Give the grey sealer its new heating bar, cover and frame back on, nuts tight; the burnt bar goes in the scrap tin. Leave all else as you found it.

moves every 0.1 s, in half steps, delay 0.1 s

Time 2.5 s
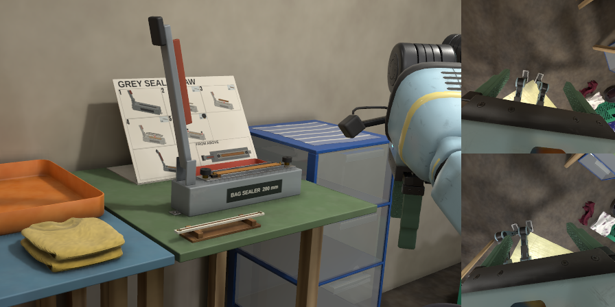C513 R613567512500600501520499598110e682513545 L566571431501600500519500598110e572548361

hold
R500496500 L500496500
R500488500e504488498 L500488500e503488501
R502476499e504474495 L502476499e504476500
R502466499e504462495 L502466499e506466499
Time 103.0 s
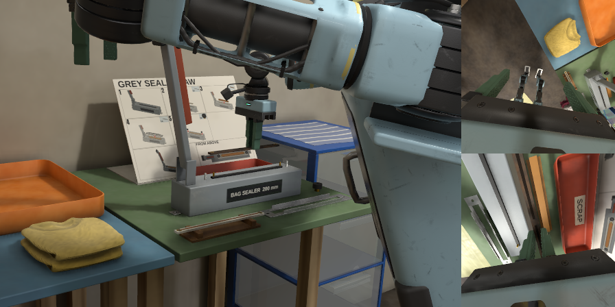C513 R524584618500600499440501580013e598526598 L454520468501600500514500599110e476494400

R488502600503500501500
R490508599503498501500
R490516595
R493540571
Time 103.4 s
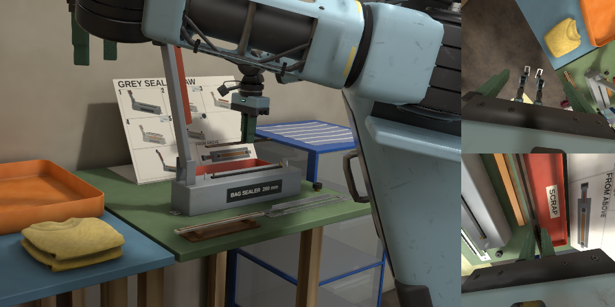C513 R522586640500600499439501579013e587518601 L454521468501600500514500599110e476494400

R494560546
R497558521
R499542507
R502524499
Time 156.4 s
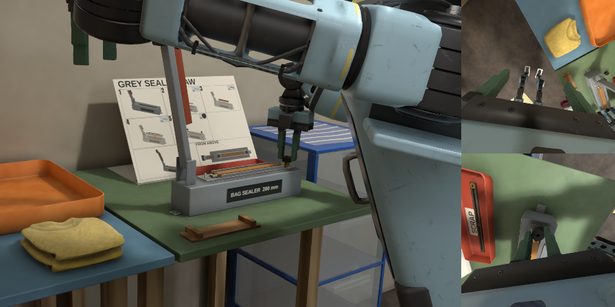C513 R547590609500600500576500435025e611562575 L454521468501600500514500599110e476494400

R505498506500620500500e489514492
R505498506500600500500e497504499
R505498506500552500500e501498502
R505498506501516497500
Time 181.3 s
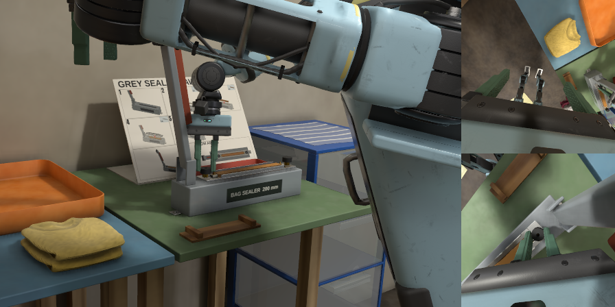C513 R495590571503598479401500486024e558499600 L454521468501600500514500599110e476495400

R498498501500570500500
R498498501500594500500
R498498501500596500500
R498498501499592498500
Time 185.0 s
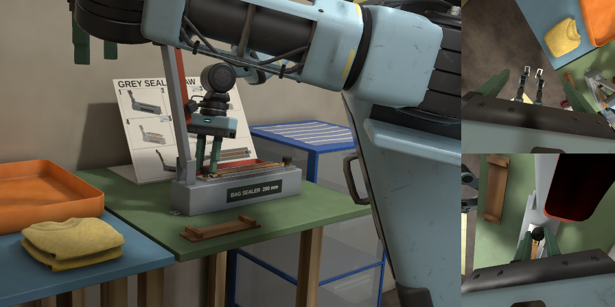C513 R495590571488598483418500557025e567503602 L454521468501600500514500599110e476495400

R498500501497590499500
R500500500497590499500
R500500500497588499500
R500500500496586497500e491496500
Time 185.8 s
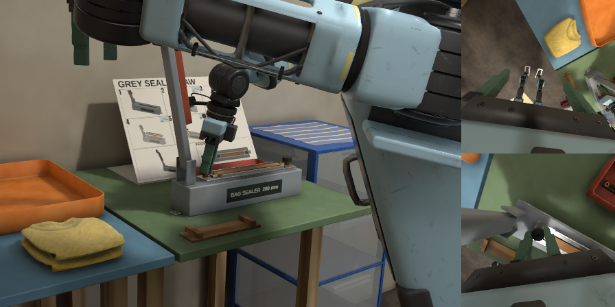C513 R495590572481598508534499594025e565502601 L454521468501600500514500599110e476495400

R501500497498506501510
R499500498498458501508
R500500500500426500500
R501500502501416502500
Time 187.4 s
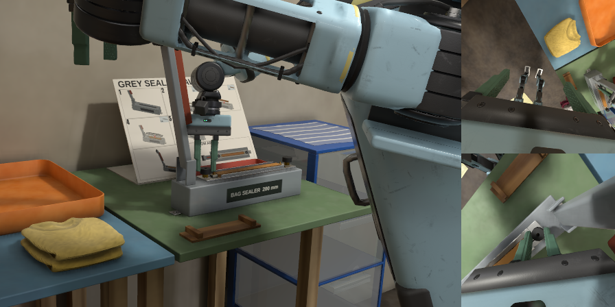C513 R495590571503598479401501487025e558498600 L454521468501600500514500599110e476495400

R498500501500580500500
R498500501500598500500
R498500501500596500500e541522510
R498500501498592501500
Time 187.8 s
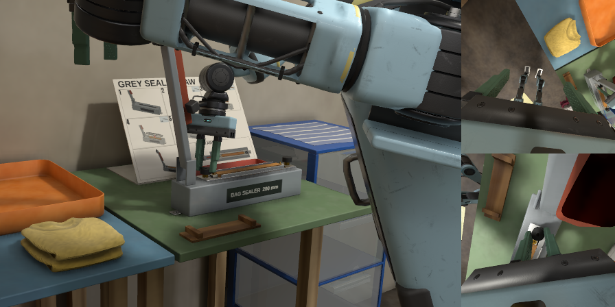C513 R495590571490598482413500550024e566501601 L454520468501600500514500599110e476495400

R498500501497590499500
R498500501497588499500
R500500500499588498500
R500500500499588498500
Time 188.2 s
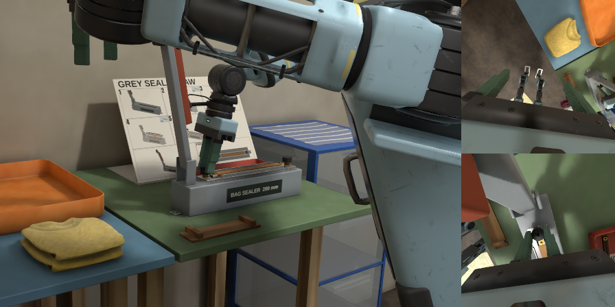C513 R495590571481598493463499593024e570503602 L454521468501600500514500599110e476495400

R500500500497588499500
R500500500497588499500e484498499
R499502498496588497500
R501502497496568497500
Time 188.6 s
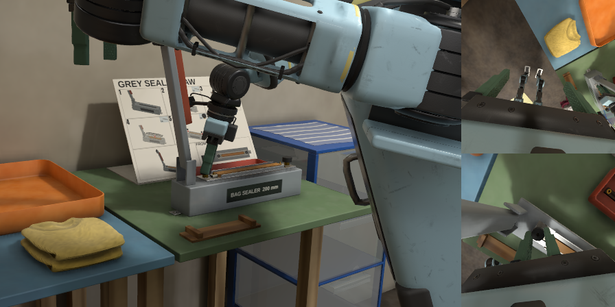C513 R495590572480598507528499596024e566502601 L454521468501600500514500599110e475495400

R501502497497534499500
hold
hold
hold
R499500498498464501510
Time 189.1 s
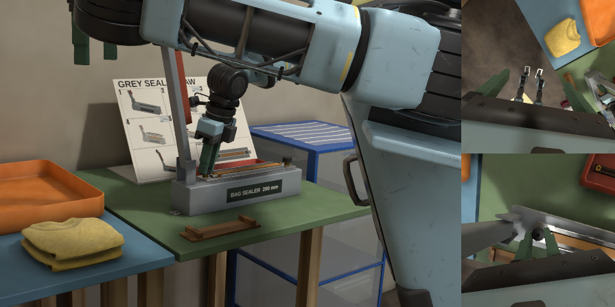C513 R495590572481598509542499591024e564500601 L454521468501600500514500599110e476495400

R499500498498428501509
R500500500500414500500
R501500502501414502500
R498500501501414502500
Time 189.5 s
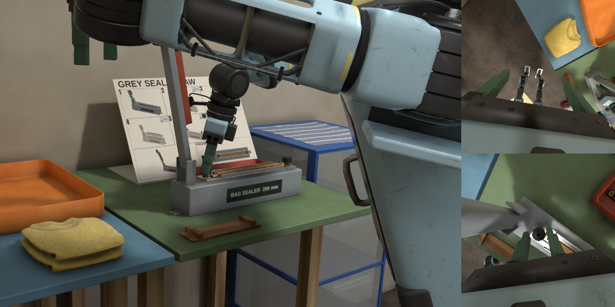C513 R495590571480598499493500600033e569503602 L454521468501600500514500599110e476495400

R500500500501412502500
R498498501501412502500
R500500500501412502500
R500500500501410502500
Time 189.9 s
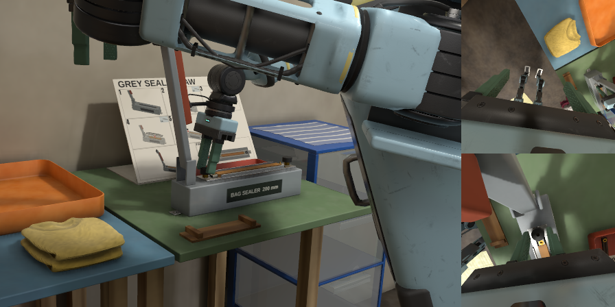C513 R495590571485598486433500574033e568502602 L454521468501600500514500599110e476495400

R500500500501408502500
R500502500503404501500e462490497
R500502500503400501485
R500500500500422500500
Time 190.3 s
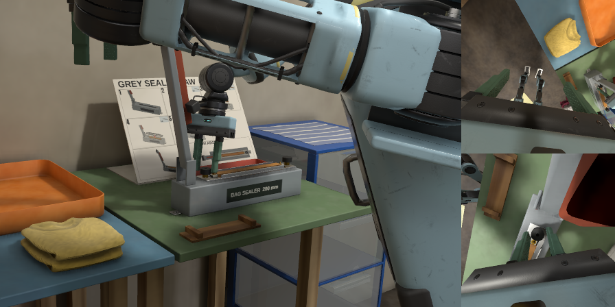C513 R495590571497598480401500513033e560499600 L454520468501600500514500599110e476494400

R500500500500460500500
R498500501501512502500
R498500501500564500500e531514509
R498500501500592500500
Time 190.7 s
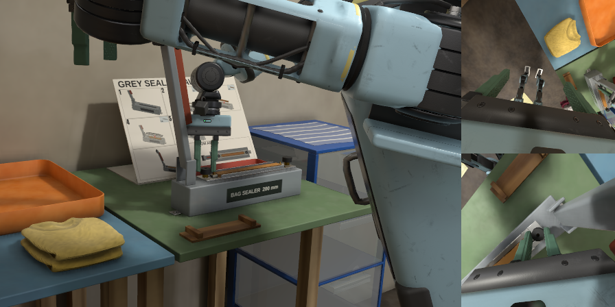C513 R495590571501598479400501499025e561500600 L454521468501600500514500599110e476494400

R498500501500596500500
R498500501497594499500
R498500501497594499500
R498500501499592498500
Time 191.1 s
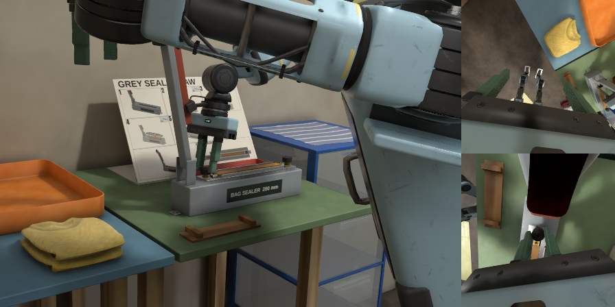C513 R495590571486598484424500565025e569503602 L454521468501600500514500599110e476495400

R500500500499590498500e514510502
R500500500497588499500
R500500500497586499500
R502500499496588497500e486494498 Le502498499
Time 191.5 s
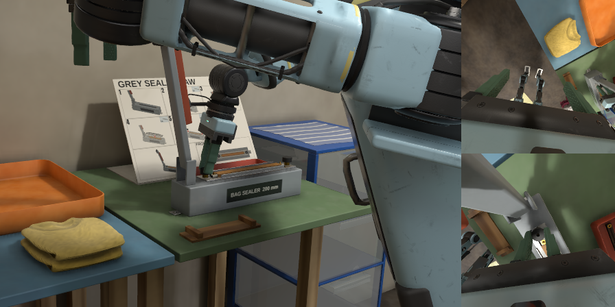C513 R495590571479598497482499598025e569504602 L454521468501600500514500599110e476495400

R502500499496590497500
R502500499497574499500
R501500497497544499500
R501500497497500499510
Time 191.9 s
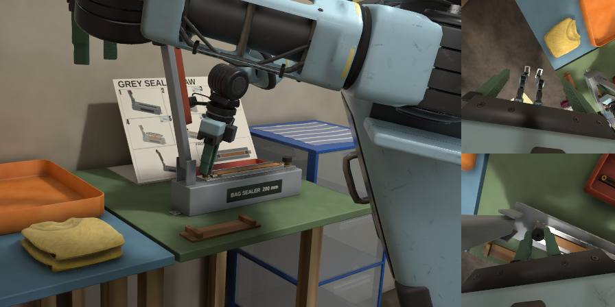C513 R494590572481598509539499592025e564501601 L454521468501600500514500599110e476495400

R501500497498452501509
R500500500499422503500
R501500502501412502500
R501500502501412502500
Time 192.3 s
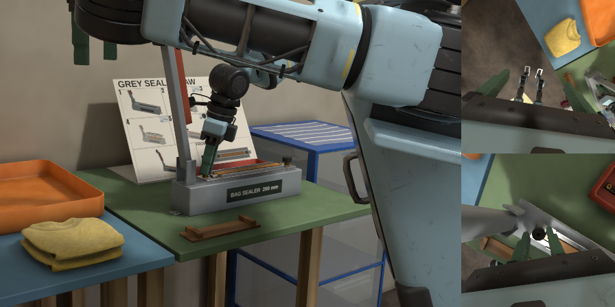C513 R495590571479598500501500600034e569504602 L454521468501600500514500599110e476495400

R498500501500412500500
R497500499500412500500
R497498499501410502500
R500500500501408502500
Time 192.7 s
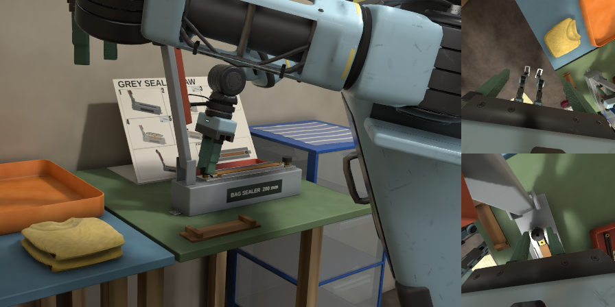C513 R495590571484598487439501579034e568503602 L454521468501600500514500599110e476495400

R500500500501406502500
R500500500501406502500
R500500500501402502500
R500500500501410502485
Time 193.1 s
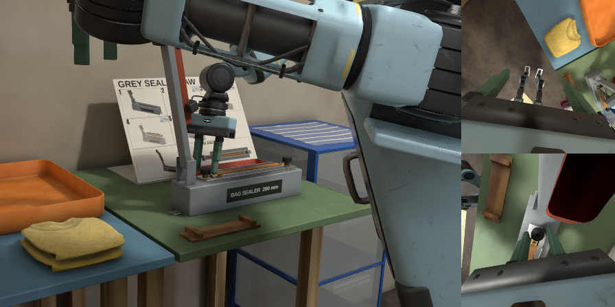C513 R495590571496598479402500520034e561499600 L454521468501600500514500599110e476495400

R500502500501444502500
R500500500501490502500
R498500501500546500500e523512506
R498500501500586500500
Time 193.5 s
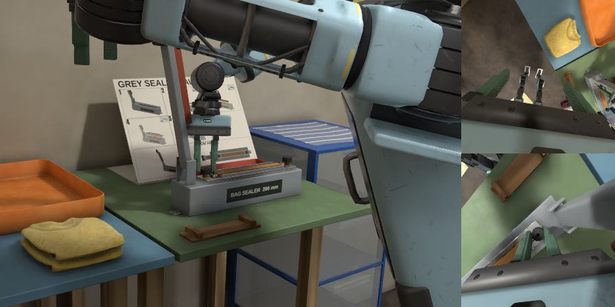C513 R495590571502598479400501493025e560499600 L454521468501600500514500599110e476495400

R498500501500598500493e538510508
R498500501500596500504
R498500501499592498500
R498500501497590499500
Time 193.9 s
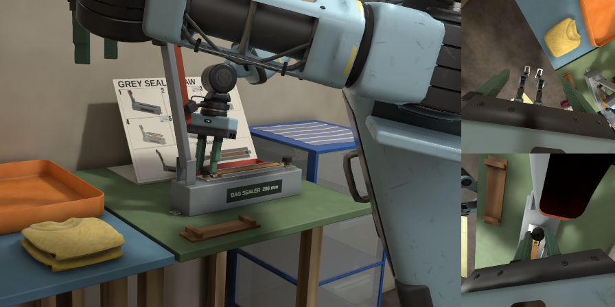C513 R495590571488598484420500560025e567501601 L454520468501600500514500599110e476494400

R500500500497588499500
R500500500497588499500
R500500500496588497500e498504501
R500500500496588497500e492506502
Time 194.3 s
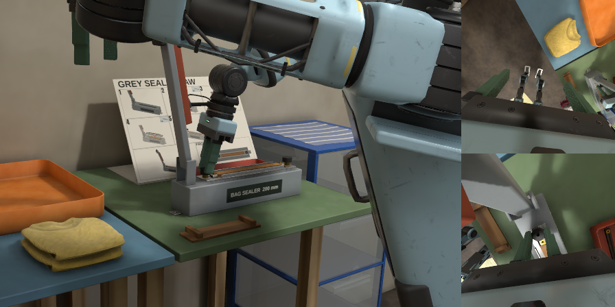C513 R495590571480598495474499597025e569502602 L454521468501600500514500599110e476494400

R500500500497588499500
R501502497497588499500e473492500
R501502497497562499500
R501502497497526499500
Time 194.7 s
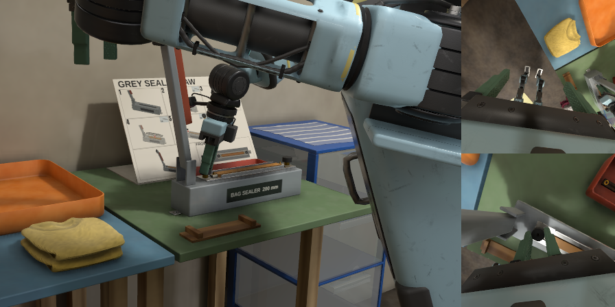C513 R495590572480598509537499593025e564501601 L454520468501600500514500599110e476495400

hold
hold
R501500497497462499510e515502503
R500500500498424501508
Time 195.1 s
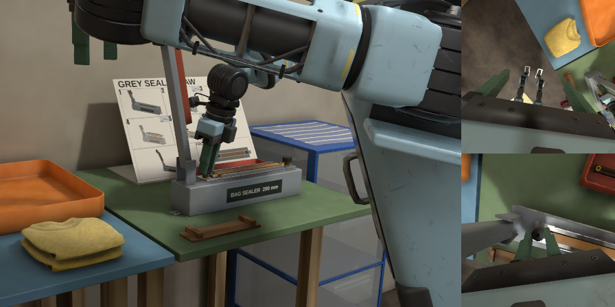C513 R495590571481598509539499592027e565501601 L454521468501600500514500599110e476495400

R499500503501412502500
R501502502501412502500
R499498498500414500500
R500498500501414502500
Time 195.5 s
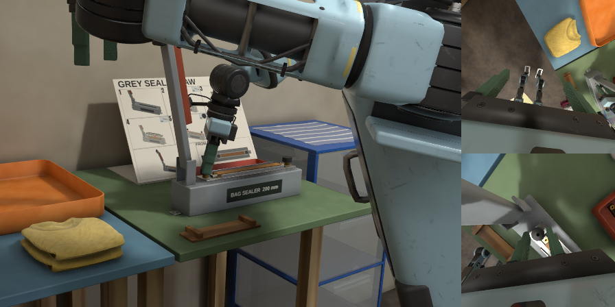C513 R495590571480598495475500597033e569503602 L454521468501600500514500599110e476494400

R498500501501414502500
R500502500501412502500
R500500500501408502500
R500500500501406502500
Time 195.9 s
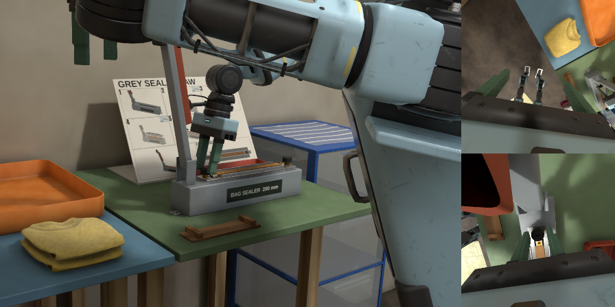C513 R495590571487598483421500561033e566501601 L454521468501600500514500599110e476494400

R497500499503402501500e462494497
R500500500503400501485
R500500500500426500500
R498498501501464502500
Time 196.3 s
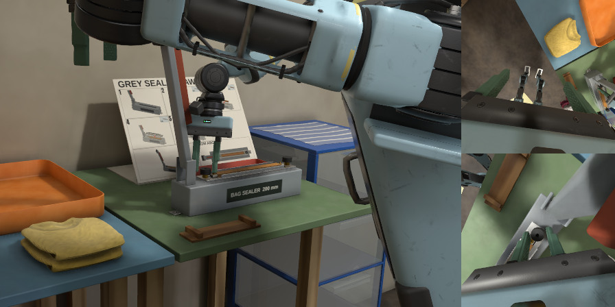C513 R495590571502598479400501494024e559499600 L454521468501600500514500599110e476495400

R497498499501518502500
R498498501500570500500
R498498501498594501500
R498498501498598501500
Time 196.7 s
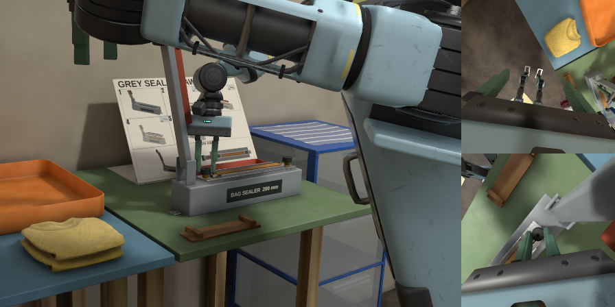C513 R495590571496598480402500519023e563500601 L454521468501600500514500599110e476495400

R498498501497594499500e535518507
R498498501497590499500
R498498501497588499500
R500498500497588499500
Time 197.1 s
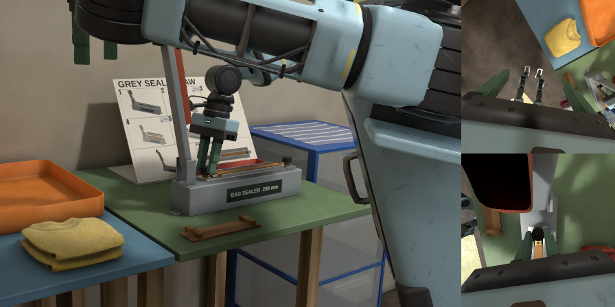C513 R495590571484598488437499578023e569503602 L454520468501600500514500599110e476495400

R500498500497588499500e503504501
R500498500496586497500
R500500500496586497500e488500499 Le500502500
R499500498497588499500
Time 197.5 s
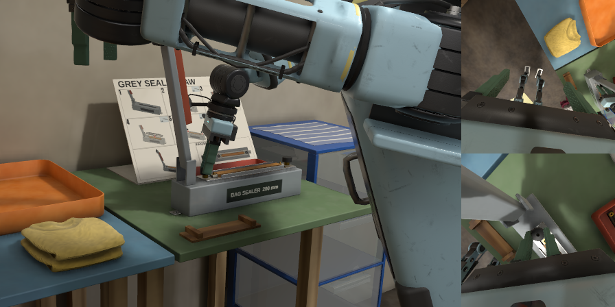C513 R495590571479598501498499600024e568503602 L454521468501600500514500599110e476495400

R501500497497574499500
R501500497497544499500
R501500497497504499510
R502500499498458501500
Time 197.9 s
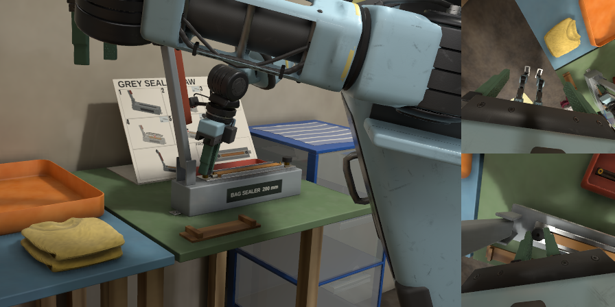C513 R495590572481598509540499592024e564501601 L454521468501600500514500599110e476495400

R500500500498426501500
R500500500500416500500
R498500501500414500500
R500500500501414502500
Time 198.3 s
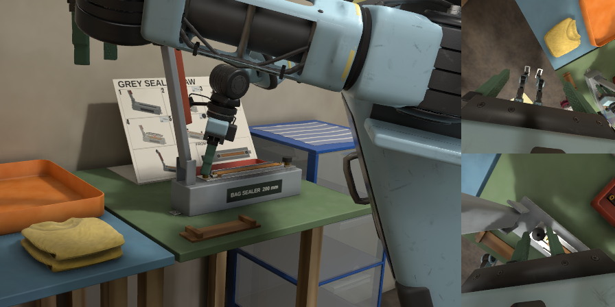C513 R495590571480598498488500599033e569503602 L454521468501600500514500599110e476495400

R500500500501414502500
R500500500501414502500
R500500500501412502500
R500500500501408502500
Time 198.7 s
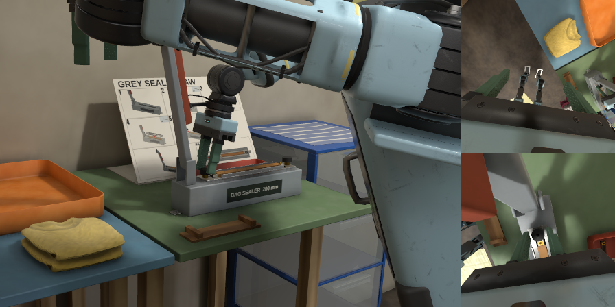C513 R495590571485598485430500571033e568502602 L454521468501600500514500599110e476495400

R500500500503406501500
R500500500503402501500
R500500500500402500485
R498500501500432500500
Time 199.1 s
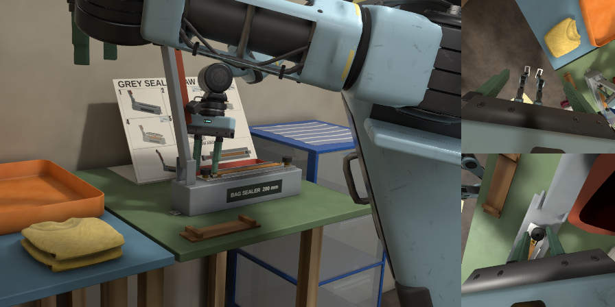C513 R495590571499598479400500507033e559498600 L454521468501600500514500599110e476495400

hold
R498500501501530502500
R498500501501578502500
R498500501500598500500
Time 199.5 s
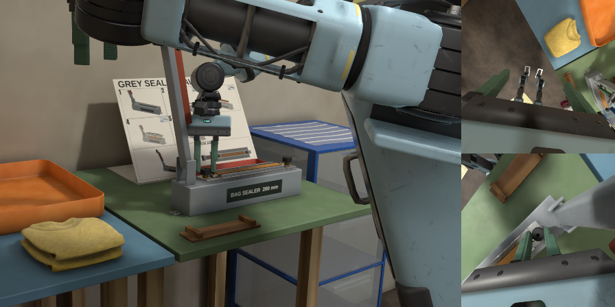C513 R495590571500598479400501504025e561499600 L454521468501600500514500599110e476495400

R498500501498596501500
R498500501498592501500
R498500501499590498500
R500500500499588498500
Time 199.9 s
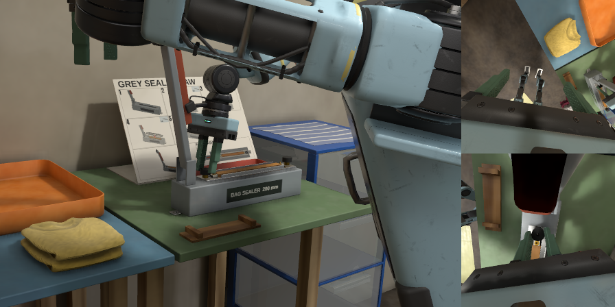C513 R495590571486598485428500569025e567500601 L454521468501600500514500599110e476495400

R500500500497586499500
R500500500497586499500e501508502
R500500500496586497500e498514505
R500500500496586497500
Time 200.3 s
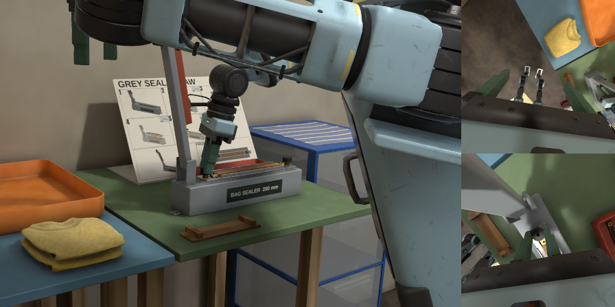C513 R495590571479598498485499599025e568502602 L454520468501600500514500599110e476495400

R502500499497588499500
R501502497497574499500
R501502497497540499500
hold
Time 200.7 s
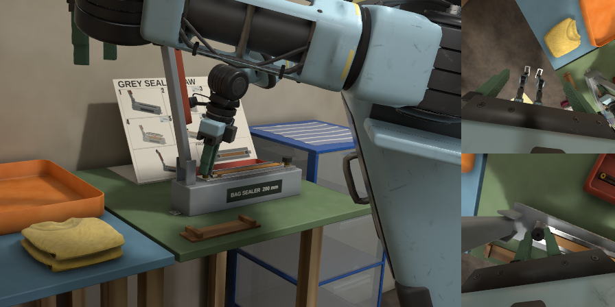C513 R495590572481598509540499591025e563499601 L454521468501600500514500599110e476495400

hold
R501500497498464501510
R502500499498428501508
R500500500498414501500
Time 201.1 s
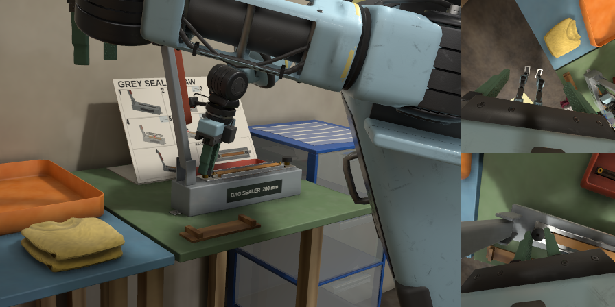C513 R495590571480598506525499597034e566501601 L454521468501600500514500599110e476495400

R498500501501414502500
R498500501501414502500
R500500500500414500500
R500500500501414502500
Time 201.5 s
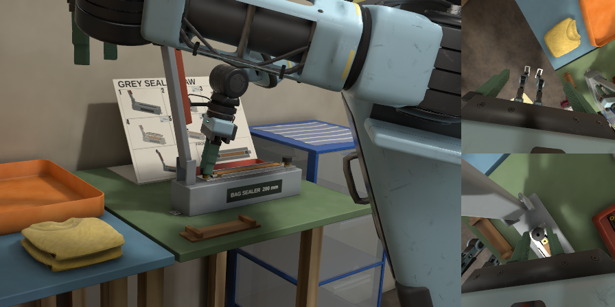C513 R495590571481598492461500592033e569502602 L454521468501600500514500599110e476495400

R500500500501412502500
R500500500501412502500
R498500501501410502500
R500500500501406502500e467496497
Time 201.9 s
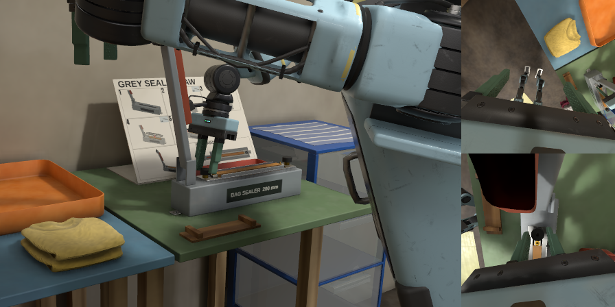C513 R495590571490598482413500549033e564499601 L454521468501600500514500599110e476495400

R499500498501400502500
R500502500501420502485
R500500500500456500500
R498500501501508502500
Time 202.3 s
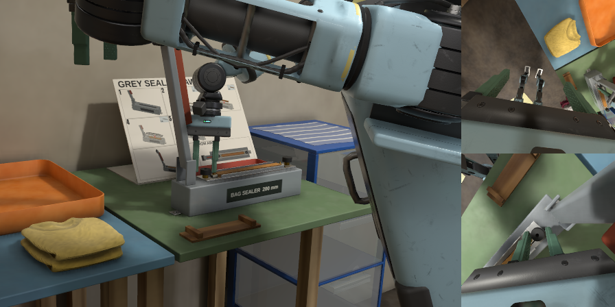C513 R495590571503598479401500488024e558498600 L454521468501600500514500599110e476495400

R498500501500560500500e530512507
R498500501500592500500
R498498501500598500500
R498498501499594498500
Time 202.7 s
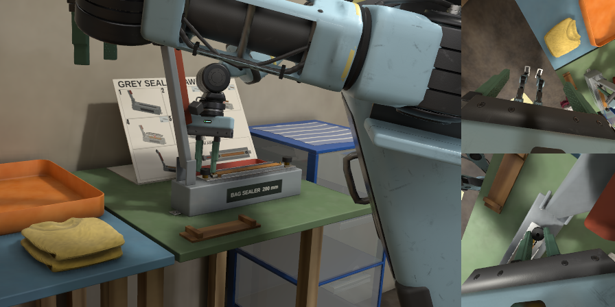C513 R495590571493598481406500534024e565501601 L454521468501600500514500599110e476495400

R498498501497590499500
R497498499497590499500e521514505
R499498498497588499500
R499498498497586499500
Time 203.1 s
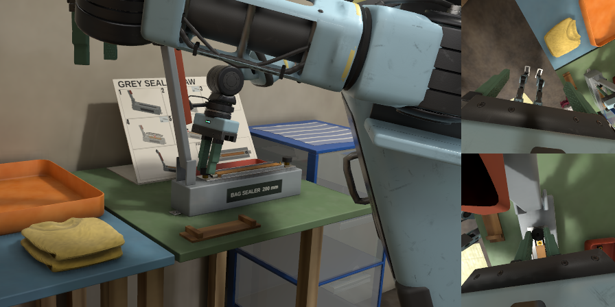C513 R495590571482598490449499586024e569503602 L454521468501600500514500599110e476495400

R500500500496586497500
R499500498496588497500e487500502
R499500498496590497500
R499500498497580499500
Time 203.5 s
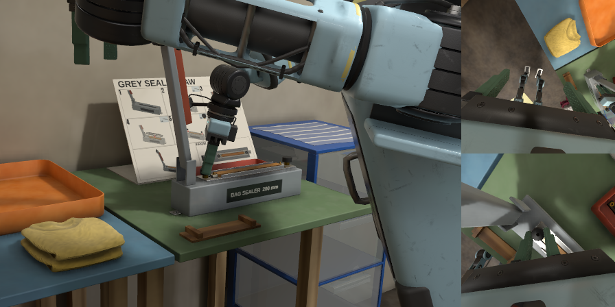C513 R495590571479598503511499599024e566502602 L454521468501600500514500599110e475495400

R499500498497550499500
R499500498497510499510
R499500498498462501500
R500500500498428501500
